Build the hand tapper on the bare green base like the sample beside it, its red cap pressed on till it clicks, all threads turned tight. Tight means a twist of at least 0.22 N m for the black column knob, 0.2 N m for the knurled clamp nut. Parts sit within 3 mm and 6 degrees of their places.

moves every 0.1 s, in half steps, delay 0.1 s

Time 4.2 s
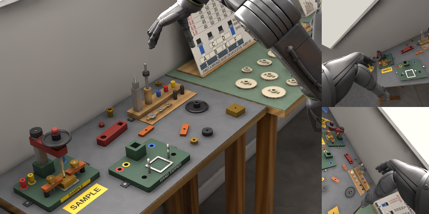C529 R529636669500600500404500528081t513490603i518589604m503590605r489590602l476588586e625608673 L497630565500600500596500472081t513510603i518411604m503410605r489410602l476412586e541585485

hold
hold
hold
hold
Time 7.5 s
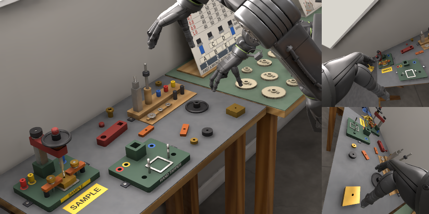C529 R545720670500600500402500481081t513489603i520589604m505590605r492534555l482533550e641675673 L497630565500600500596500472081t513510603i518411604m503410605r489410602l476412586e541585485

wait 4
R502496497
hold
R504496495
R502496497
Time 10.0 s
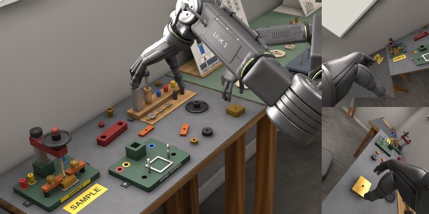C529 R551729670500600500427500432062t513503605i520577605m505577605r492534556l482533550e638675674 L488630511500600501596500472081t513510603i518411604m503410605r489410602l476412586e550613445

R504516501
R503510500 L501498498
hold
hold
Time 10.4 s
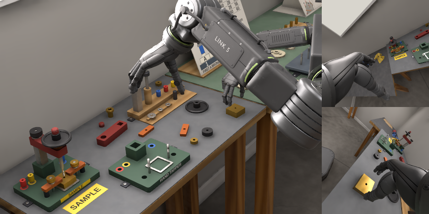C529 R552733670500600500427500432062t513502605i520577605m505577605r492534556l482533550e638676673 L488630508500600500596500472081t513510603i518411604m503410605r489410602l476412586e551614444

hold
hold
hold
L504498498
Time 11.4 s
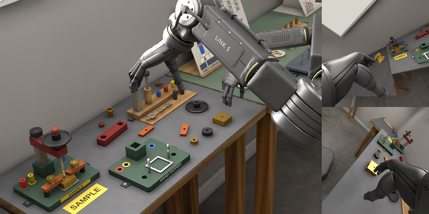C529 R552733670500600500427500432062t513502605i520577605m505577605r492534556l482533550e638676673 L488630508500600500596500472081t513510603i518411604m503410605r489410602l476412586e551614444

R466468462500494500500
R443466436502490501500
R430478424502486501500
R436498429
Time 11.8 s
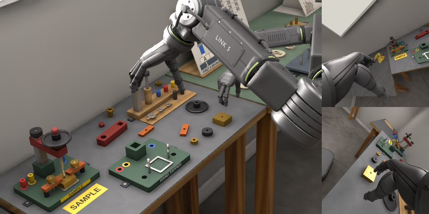C529 R546730664500600500429500429062t513502605i520577605m505577605r492534556l482533550e635675675 L488630508500600500596500472081t513510603i518411604m503410605r489410602l476412586e551614444

R453514446499492502500
R474522468499496502500
R491520486
R498514496
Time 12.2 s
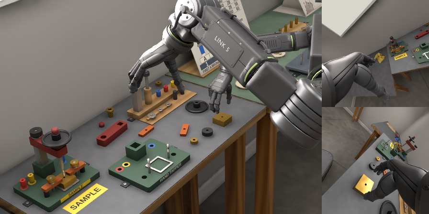C529 R539732656500600500432500426062t513502605i520577605m505577605r492534556l482533550e626681674 L488630508500600500596500472081t513510603i518411604m503410605r489410602l476412586e551614444

R501510498
hold
hold
hold
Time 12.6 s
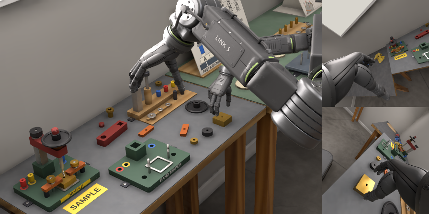C529 R538733656500600500433500426062t513502605i520577605m505577605r492534556l482533550e626683674 L488630508500600500596500472081t513510603i518411604m503410605r489410602l476412586e551614444

hold
R502524501t500501500i500498500m500497500
R503546502t500502500i500499500m500498500
R503558502t501515499i500493500m500492499r500500498l500500498
R502552501t500502500i500498500m500499500r499500500l501500500
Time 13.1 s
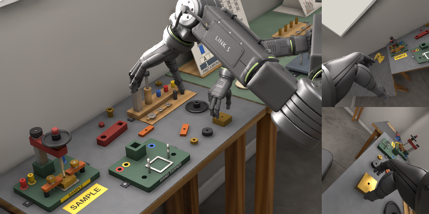C529 R539738656500600500433500426059t513504605i520576605m505575605r492534555l482533550e626684673 L488630508500600500596500472081t513510603i518411604m503410605r489410602l476412586e551614444

R502534501t500511499i500493500m500494499r500500499l500500499
R501518498t499494500i500501500m500502501r500500501l500500501
hold
Rt500505500i500497500m500497500
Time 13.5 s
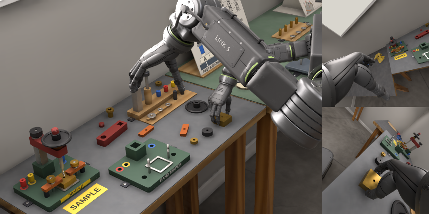C529 R539743656500600500433500426051t513508605i520571606m505572605r492534555l482533550e625687671 L488630508500600500596500472081t513510603i518411604m503410605r489410602l476412586e551614444

Rt501523497i500489499m500489498r500500498l501500498
Rt503536491i499482498m500482496
Rt503537488i499482497m500483495r500500497
Rt504538487i498480496m499480494l501500498
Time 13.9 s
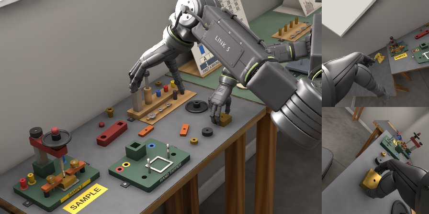C529 R538743656500600500433500426044t513512605i520569605m506569605r492534554l482533548e625687671 L488630508500600500596500472081t513510603i518411604m503410605r489410602l476412586e551614444

Rr500500498
R500494497i498479496r500500498l500500498
R493480487500502500500r500500498l500500498
R481462475500508500500
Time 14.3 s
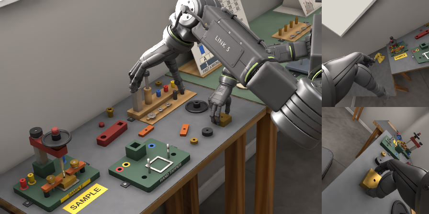C529 R538743656500600500433500426044t513512605i519569605m505569605r492533551l482533546e625687671 L488630508500600500596500472081t513510603i518411604m503410605r489410602l476412586e551614444

R469452461500522500500t503537487r500500498l500500498
R460448450500536500500
R450454437500546500500
R442454428499550502500r500501499l500501499
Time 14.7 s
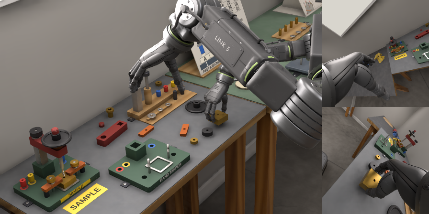C529 R533737650501600500424501435044t513512605i519569605m505569605r492533549l482533544e623687671 L488630508500600500596500472081t513510603i518411604m503410605r489410602l476412586e551614444

R437458424499552502500
R434456422500552503500
R434458422500554503500
R434456422499554502500r500501499l500501499e420554449
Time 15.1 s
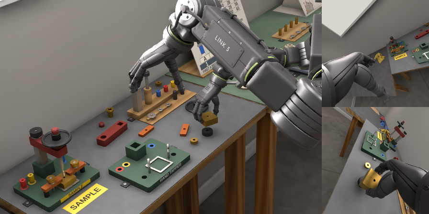C529 R523731639501600501409501458044t513512605i519569605m505569605r492534548l482534543e617694667 L488630508500600500596500472081t513510603i518411604m503410605r489410602l476412586e551614444

R434456422499554502500e410538456
R434456422499554502500e400520464
R434456422500552503500e392504470
R433458419499552502500t502537487r499501499e378464495
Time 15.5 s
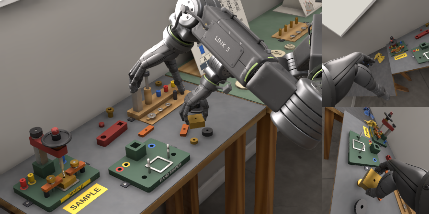C529 R513725626501600500401501487044t513512605i519569605m505569605r492535547l482535543e603701660 L488630508500600500596500472081t513510603i518411604m503410605r489410602l476412586e551614444

R436460419499552502500e359408526
R440464424499552502500e344350542
R446472436499552502500e339316530
R448478446500554500500e343308498
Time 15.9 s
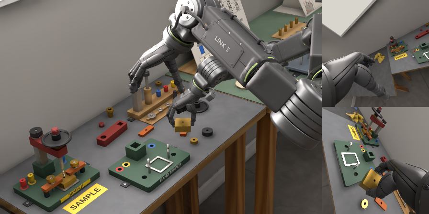C529 R502720612500600500401500514044t512512605i519569605m505569605r491536547l481535543e582691661 L488630508500600500596500472081t513510603i518411604m503410605r489410602l476412586e551614444

R454484452500556500500e357316466
R456486456500556500500e373338436
R458490460502554501500e390362413
R459494458502552501500e408392402
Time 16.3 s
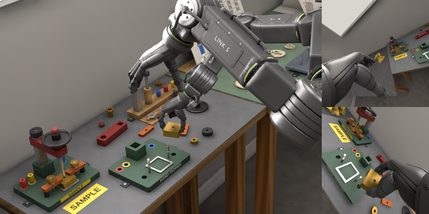C529 R494718604500600500410501543044t512512605i519569605m505569605r491536547l481535543e559663659 L488630508500600500596500472081t513510603i518411604m503410605r489410602l476412586e551614444

R452508451502544501500e419426388
R448528443500534500500e431456382
R450556444499520502500e443484384
R460574454e460516404
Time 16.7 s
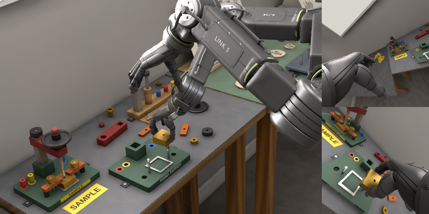C529 R486721596501600500422500563044t512512605i519569605m505569605r491536547l481535543e545649642 L488630508500600500596500472081t513510603i518411604m503410605r489410602l476412586e551614444

R476574472e477532435
R491560486e489534462
R499540494
R503526500
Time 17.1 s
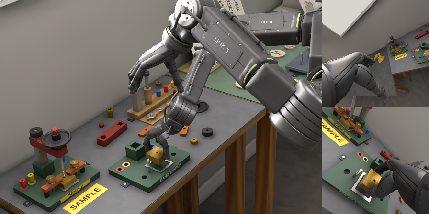C529 R481733591500600500424500565044t512512605i519569605m505569605r491536547l481535543e540651630 L488630508500600500596500472081t513510603i518411604m503410605r489410602l476412586e551614444

R504514498
R503506500
hold
hold
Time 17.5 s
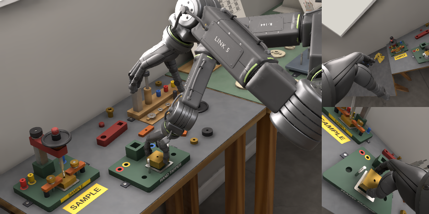C529 R481736591500600500424500564044t512512605i519569605m505569605r491536547l481535543e540654629 L488630508500600500596500472081t513510603i518411604m503410605r489410602l476412586e551614444

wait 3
R503496502
R505496504
hold
hold
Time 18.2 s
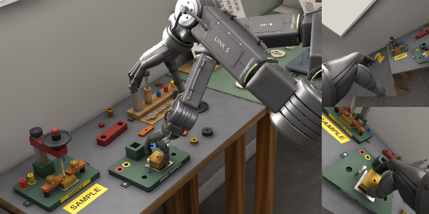C529 R481736591500600500423500564044t512512605i519569605m505569605r491536547l481535543e540654629 L488630508500600500596500472081t513510603i518411604m503410605r489410602l476412586e551614444

hold
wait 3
Rt505537487
hold
hold
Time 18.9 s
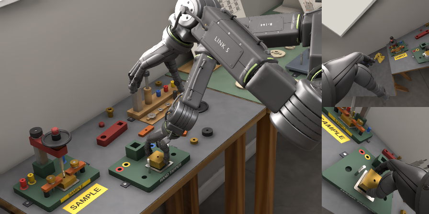C529 R482736591500600500423500564044t512512605i519569605m505569605r491536547l481535543e540654629 L488630508500600500596500472081t513510603i518411604m503410605r489410602l476412586e551614444

R504498501
R506498499500502500500
R507500500499502502500
R506500499
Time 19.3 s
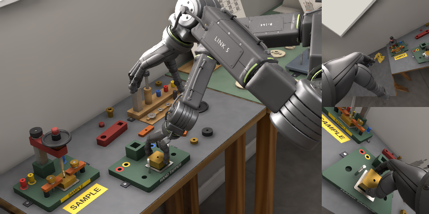C529 R482736591500600500424500564044t513512605i519569605m505569605r491536547l481535543e540654629 L488630508500600500596500472081t513510603i518411604m503410605r489410602l476412586e551614444

R504502501
R503502502
R503504502
R503504502t502537487
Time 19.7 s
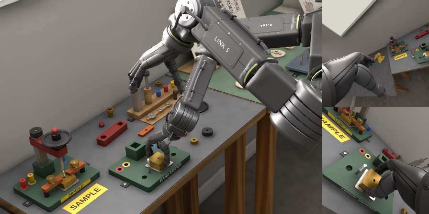C529 R482737591499600499424500565044t513512605i519569605m505568605r491536547l481535543e540655629 L488630508500600500596500472081t513510603i518411604m503410605r489410602l476412586e551614444

R502504501
R502504501
R502504501
hold
